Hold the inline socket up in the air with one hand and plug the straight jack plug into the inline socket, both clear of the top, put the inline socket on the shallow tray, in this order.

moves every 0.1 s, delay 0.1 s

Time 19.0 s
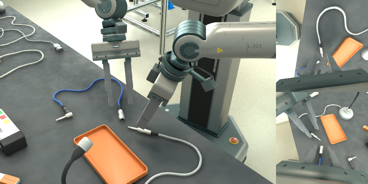C537 R489641421509587451402500482042e425552508 L505642406465593512467500406042e613569392

L500497502
L500498502
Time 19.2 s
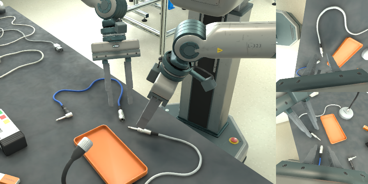C537 R489641421509587451402500482042e425552508 L505641406465593512467500406042e613569392

hold
hold
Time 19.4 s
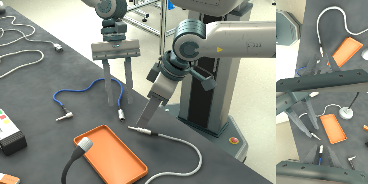C537 R489641421509587451402500482042e425552508 L505641406465593512467500406042e613569392

R500506501500500500494e502503497 L500507501500500500494e497502500
R500514500500500500490e502510496 L500515501500500500490e496506501
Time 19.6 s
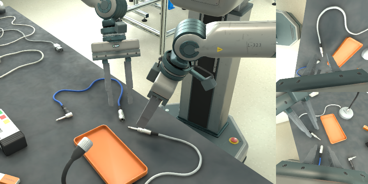C537 R489641421509587451402500482041e425552508 L505641406465593512467500406042e613569392

R501524500e502517494 L500524501e496511500
R500528500e502522494 L500527501
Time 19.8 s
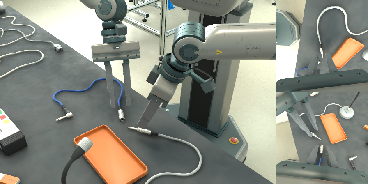C537 R489643421509587451402500482032e425552508 L505644406465593512467500406032e613569392

R500524500e501519496 L500524502
R500517501 L500517502
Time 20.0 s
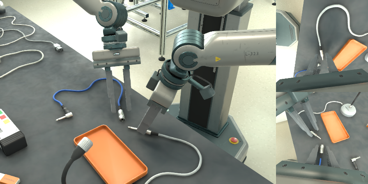C537 R489648421509587451402500482032e426555507 L505648406465593512467500406032e612571392

hold
hold
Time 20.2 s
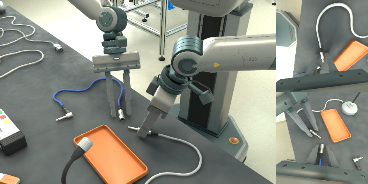C537 R489651421509587451402500482032e426558507 L505651406465593512467500406032e612573392

R500500501
R500500501500500500468 L501500501500500500468
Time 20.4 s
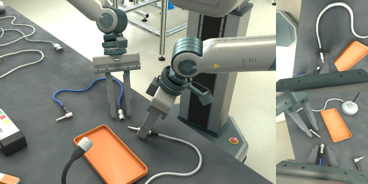C537 R489651421509587451402500482032e426559507 L505652406465593512467500406032e612573392

hold
hold
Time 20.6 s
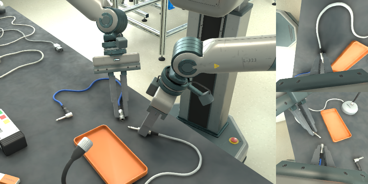C537 R489651421509587451402500482015e426559507 L505652406465593512467500406012e612573392

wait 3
R500494501 L500494501
R500488499500499500500 L500489499
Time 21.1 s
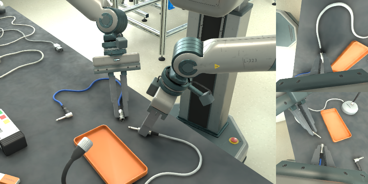C537 R489651421509587451402500482015e426559507 L505652406465593512467500406011e612573392

R499477492499494500500 L499478494500503500500
R498469485499489500500 L499470487500505500500
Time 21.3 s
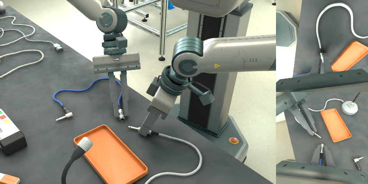C537 R489651421509587451402500482015e426558507 L505651406465593512467500406011e612573392

R496466475500483500500e507470496 L498466478500508500500
R495467468500479500500e510474492 L498467471500509500500
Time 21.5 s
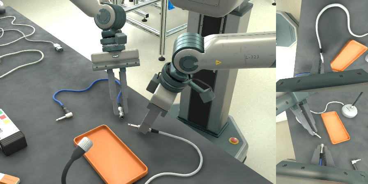C537 R489646419511587451403500478015e426555507 L505647404465593513465500406011e613571392

R494470461500477500500 L497471465500510500500
R494474457499476500500 L496475461500510500500
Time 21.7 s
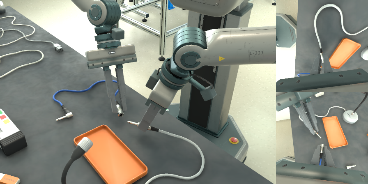C537 R488642414516587453405500468015e427550506 L505642400466593515461500408011e612569392

R494478455499476500500 L496478459499511500500
R494482454499476500500 L496482458499511500500
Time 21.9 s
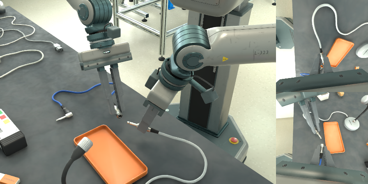C537 R487637408522587456410500456015e429548504 L504638394466593517456500410011e611568392

R495484454499476500500 L496484457499511500500
R496487455499476500500 L495486457499510500500e472496500
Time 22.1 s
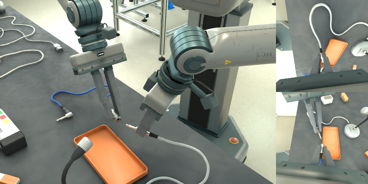C537 R486635400527587459416500445015e431552501 L503635387468593519450500413011e609567392

R497489459498478500500 L494488461499509500500
R499492465498481500500 L493490466499508500500
